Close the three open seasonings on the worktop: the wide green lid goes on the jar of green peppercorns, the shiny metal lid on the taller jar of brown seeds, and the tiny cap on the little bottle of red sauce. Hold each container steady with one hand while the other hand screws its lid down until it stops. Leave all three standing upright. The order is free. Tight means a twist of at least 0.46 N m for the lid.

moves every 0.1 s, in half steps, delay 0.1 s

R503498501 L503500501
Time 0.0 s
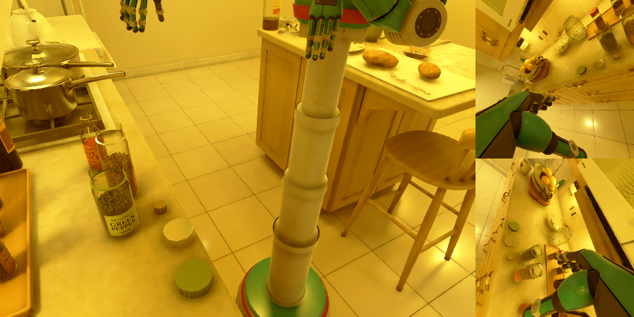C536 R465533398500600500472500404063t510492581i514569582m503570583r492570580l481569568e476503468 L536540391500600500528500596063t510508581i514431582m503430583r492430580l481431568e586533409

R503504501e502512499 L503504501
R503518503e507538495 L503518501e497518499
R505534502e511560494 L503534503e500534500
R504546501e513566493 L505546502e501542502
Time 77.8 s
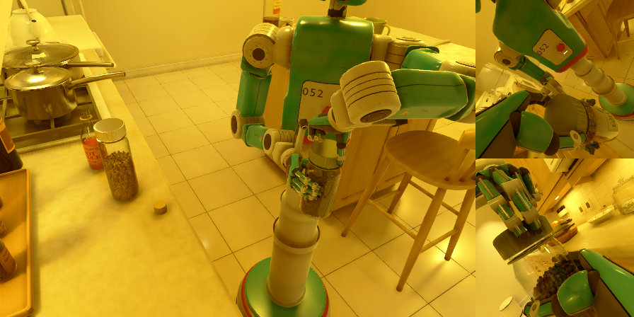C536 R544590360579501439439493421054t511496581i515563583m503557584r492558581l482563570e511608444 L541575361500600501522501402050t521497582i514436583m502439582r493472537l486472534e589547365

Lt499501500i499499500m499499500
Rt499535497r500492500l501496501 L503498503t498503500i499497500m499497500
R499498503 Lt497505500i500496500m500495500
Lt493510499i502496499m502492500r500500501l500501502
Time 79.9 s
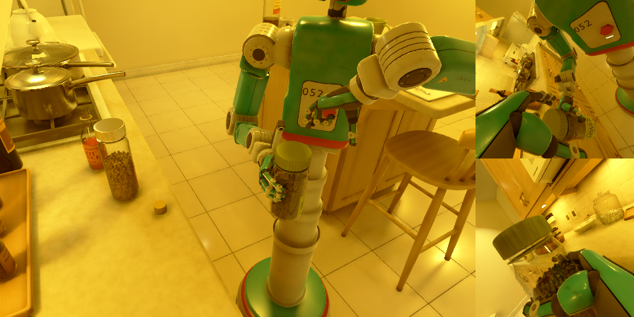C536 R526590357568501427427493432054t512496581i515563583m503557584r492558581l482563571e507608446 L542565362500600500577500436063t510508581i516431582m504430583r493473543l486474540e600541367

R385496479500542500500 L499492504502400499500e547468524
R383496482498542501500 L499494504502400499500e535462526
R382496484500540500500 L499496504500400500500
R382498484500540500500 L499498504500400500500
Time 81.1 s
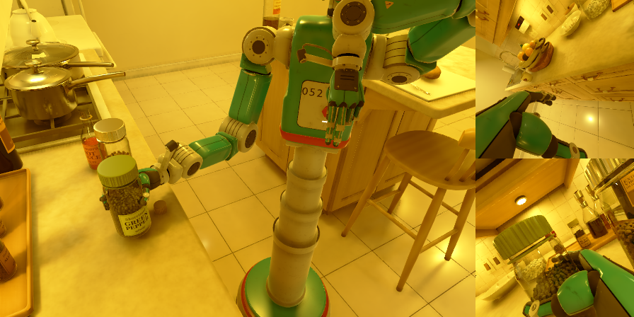C536 R454594350495500400400493505054t512496581i514562583m503557584r492558581l483563570e505605427 L541563362500600501508499600063t510508581i516431582m504430583r493474544l486474540e597515381

R485512501t499509501i500495501m500495499r500498500l500499500 L503500503498408501500e436504499
R498508501t500499500i500501500m500501500r500501500l500501500 L503498503501420502500
R503504501t498497500i501502500m501503500r500503500l500503499 L503498503501452502500
Rt498495499i501502500m501505500r500505500l501503499
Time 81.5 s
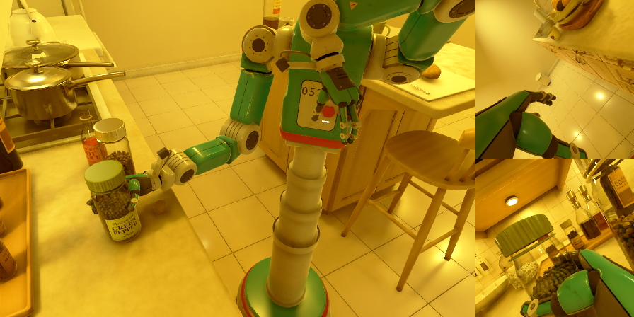C536 R450597350489500401401493511059t515494581i514566583m503559584r492559581l483564570e507604422 L541563362499600501449499586063t510508581i516431582m504430583r493474544l486474540e584513383

Rt496490496i500515492m500523493r500516496l499511493 L503500501500498500500
R501498504t499484488i499520486m499522491r500521492l498515488
R503498514t496484487i499517488m499515493r500516493 L501500502
R505498521t495488487i499504497m500506495r500509495l499506494
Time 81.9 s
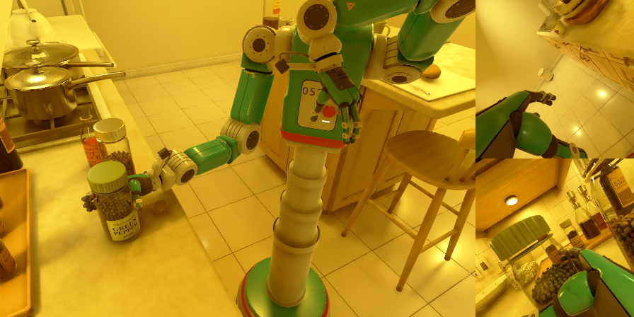C536 R450597350489500401401493511063t512483576i514583573m503579578r492577576l482576562e507604422 L542563362500600500446500584063t510508581i516431582m504430583r493474544l486474540e582513383

R504498518t497494495i500497503
Rt500501501
Rt502503504r500501499
Rt501503503
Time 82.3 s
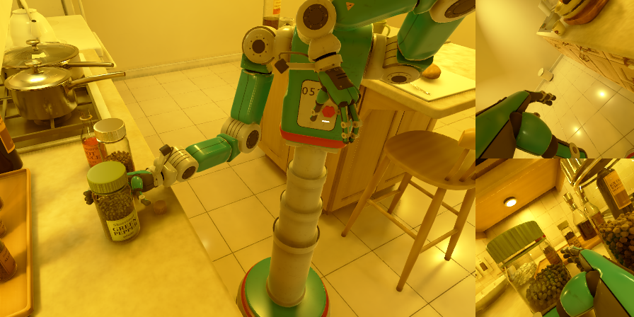C536 R450597353489500401401493511063t509477571i514583574m503583575r492583573l481578560e507605425 L541563363500600500446500584063t510508581i516431582m504430583r493474544l486474540e582513383

hold
hold
R505496502
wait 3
R518498515 L503498501500460500500t500486501i500513501m500512500
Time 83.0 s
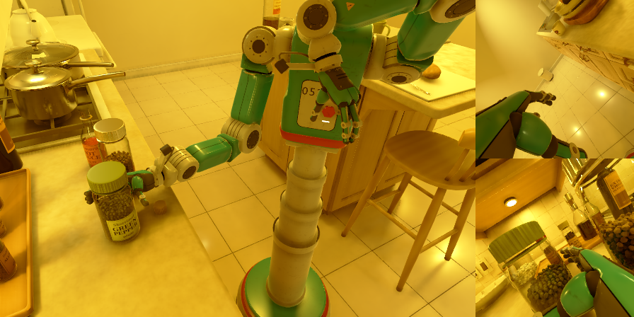C536 R451597353489500401401493511063t510479573i514582574m503583574r492583572l481578560e507605425 L541563362500600500446499584063t510508581i516431582m504430583r493474544l486474540e582513383

R537500527 L503498501500420500500
R554502538 L503498503500404500500t500493500i500506500m500511500
R565504545504498501500e545514550 L503498501500408500500t500496500i500503500e458528489
R572504549516494503500e530510568 L504498501499432498500t500489500i499505500m500505500r500500499l501500499e474532481
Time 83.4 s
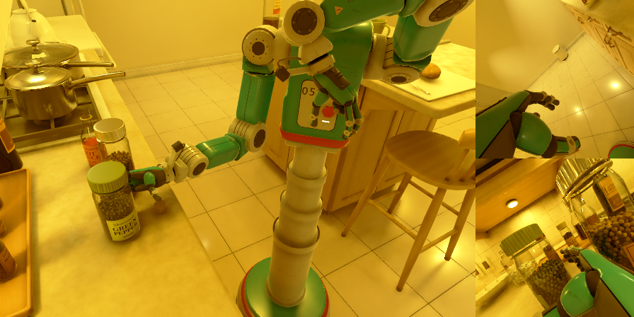C536 R457597357489500401401493511063t510479573i514582574m503583574r492583572l481578560e513607430 L541563362499600500414499552044t510496582i516442583m504442583r493474544l486474540e575515383

R569506546528490507500t500503503i500493505m500495504r500494504l500495505e509504573 L505500502499462498500t500498500i500501500m500501500l501500500
R549506529544484512500t500512507i500487508m500488507r500488508l500489508e454496567 L503500503500484500500i500501500e496516489
R526506512558478515500i500486507m500488507r500488507l500490508e400482552 Li500499500
R507506502567476516500i500484504m500488504r500487504l501488507e380468526
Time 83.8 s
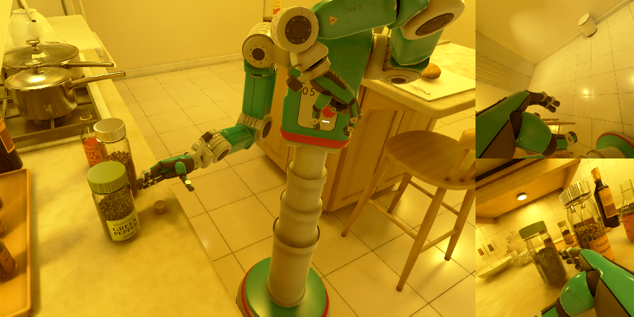C536 R470599366495520402401487502063t510483577i514577579m503578578r492578576l481573564e514608445 L542563362500600500402500520038t510492582i516444583m504445583r493474543l486474539e572520380

R499504496570476518500t500505503i500488502m500489502r500487501
R496502495570476518500t500504502i500494500m500490501r500488500l501493503
R494502496568476518500t500509501i500495500r500495500
R493504498568476518500t500511501m499495500r500497500l500498501
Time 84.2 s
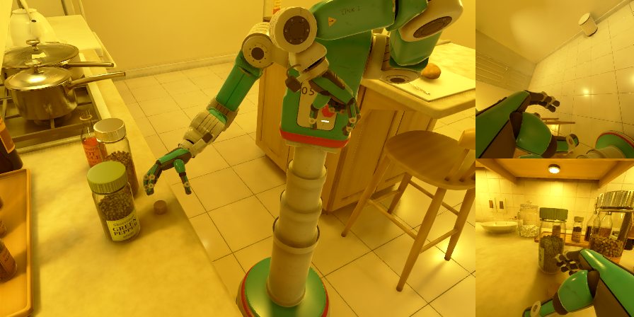C536 R471602365506565424405481476059t510492581i514560583m503563583r492561580l482561571e491601447 L541563362500600500402500520040t510494582i515444583m504444583r493474543l486474539e572520380

R493504498570476518500t500505500m499496500r500498500
R490502497569476516500t500504500
R490502497565478515500t500504500i500497500m500499500
R490502497556480514500t501516500i500492500m500496500
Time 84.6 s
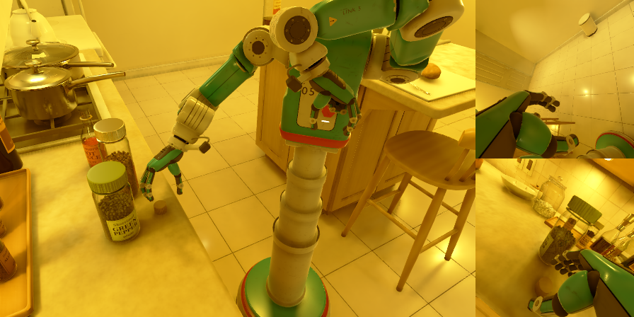C536 R469604365506594466413488451046t510501582i514557583m502558583r492558580l482559572e478591437 L541563362500600500402500520040t510494582i515444583m504444583r493474543l486474539e572520380

R490500497546484511500t500505500i500498500m500498500
R496498499528490507500t500498500i500503500m500501500
hold
R503498501
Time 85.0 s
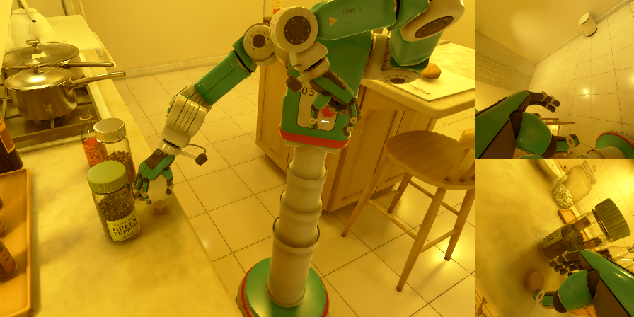C536 R466604365500600500420500440036t510509582i514554583m502556583r492558580l482559572e476586428 L541563362500600500402500520040t510494582i515444583m504444583r493474543l486474539e572520380

hold
hold
hold
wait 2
R503510503t500502500i500499500m500499500r500499500l500498500
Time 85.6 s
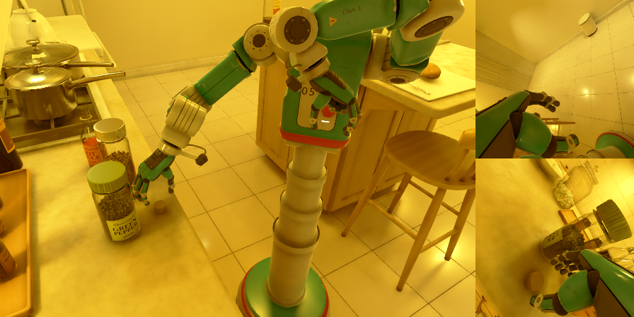C536 R466604365500600500421500439042t510505582i514557583m502558583r492558580l482559572e476586428 L541563362500600500402500520040t510494582i515444583m504444583r493474543l486474539e572520380

R503522503t500508500i500496500m500497500
R503526501t500501500i500499500m500499500
R503526501t500507500i500496500m500497500r500493500l500494500
R503520503t500508500i500490500m500490500r500489500l500490500
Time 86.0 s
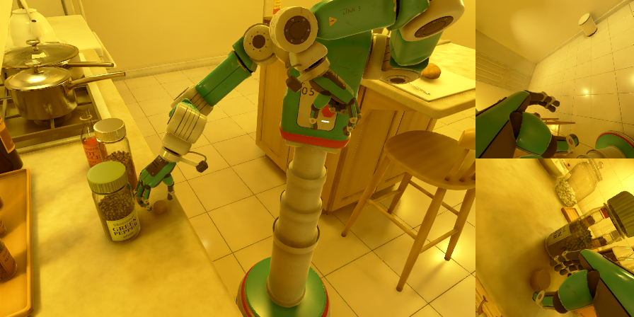C536 R466609365500600500421500439037t510509583i514555583m502556583r492556580l482557572e477587428 L541563362500600500402500520040t510494582i515444583m504444583r493474543l486474539e572520380

R503514503t500510500i500488500m500488500r500488500l500489500
Rt500503499i500497500m500498500r500494500l500495500
R503500501t501509497i500496499m500498499r500495500l500495500
Rt501515496i500493498m501497499
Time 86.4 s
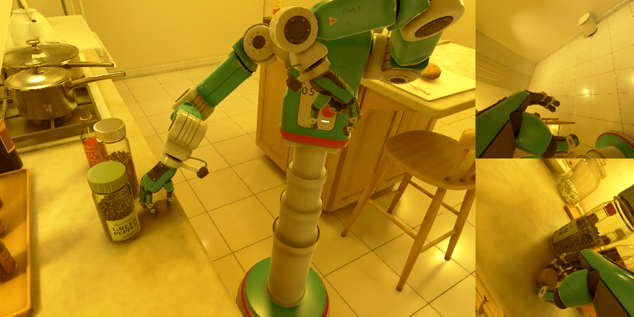C536 R466611365500600500421500439022t510516582i514547583m502548583r492545580l482546572e477588429 L541563362500600500402500520040t510494582i515444583m504444583r493474543l486474539e572520380

Rt501514496i499492498
Ri499491498m500496499
Ri499490497m500495498r500499500l500499500
hold
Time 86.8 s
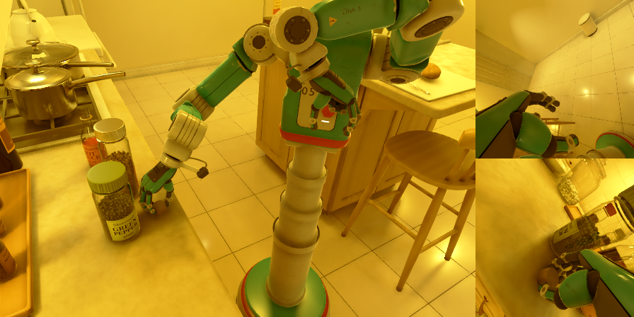C536 R466611365500600500421500439019t510519582i514547583m502548583r492542580l482543572e477588429 L541563362500600500402500520040t510494582i515444583m504444583r493474543l486474539e572520380

hold
R505480521500504500500t501511497i500493498m500496499
R507462544500508500500t501510498i500494499
R501450568500510500500t501509498m500497500e473476544
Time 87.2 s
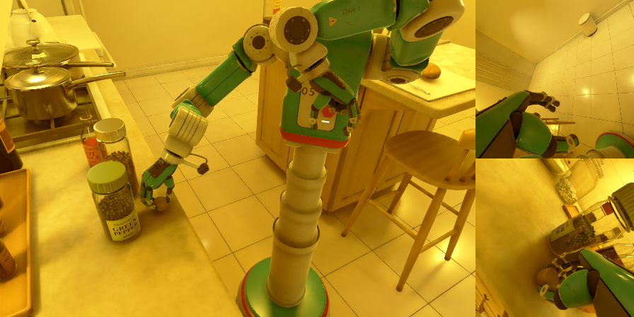C536 R467609368500600500419500441019t510518582i514546583m502547582r492541580l482542572e477588430 L541563362500600500402500520040t510494582i515444583m504444583r493474543l486474539e572520380

R491442582500510500500t501508498
R476434587500508500500t501507498
R462430585500506500500
R449428577501506502500i499495499m501498499e488464555
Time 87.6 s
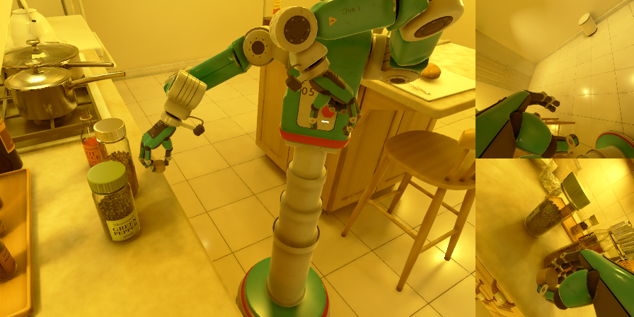C536 R463596384500600499416500446019t510517582i514546583m502547583r492541580l482542572e471581443 L541563362500600500402500520040t510494582i515444583m504444583r493474543l486474539e572520380

R439426568501506502500e498482537
R428428559500506500500
R419430554500506500500t501507499
R412436546500506500500
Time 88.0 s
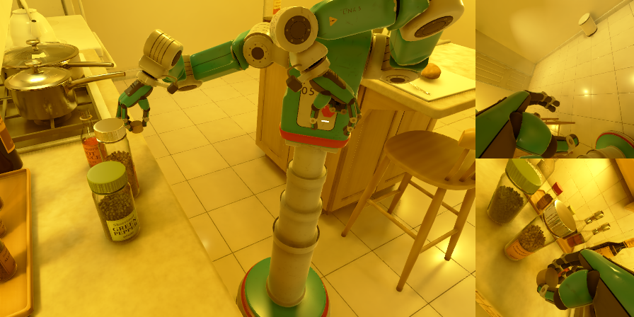C536 R449582398500600500414500449020t510517582i514546583m503547583r492541580l482542572e470576452 L541563362500600500402500520040t510494582i515444583m504444583r493474543l486474539e572520380

R408442539501506502500
R411456531501506502500
R418470527501506502500
R433488521
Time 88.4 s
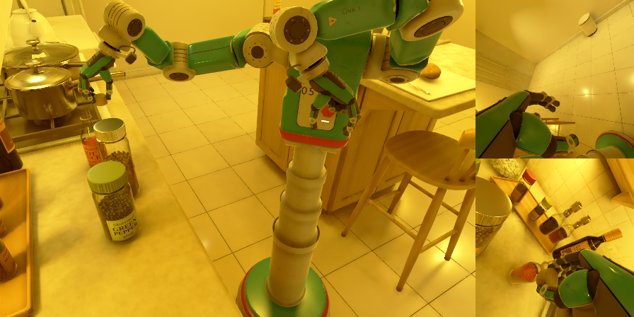C536 R429571406500600500412501453020t510517582i514546583m503547583r492541580l482542572e467568452 L541563362500600500402500520040t510494582i515444583m504444583r493474543l486474539e572520380

R450502515498504501500
R474504509
R493500505501502502500
hold
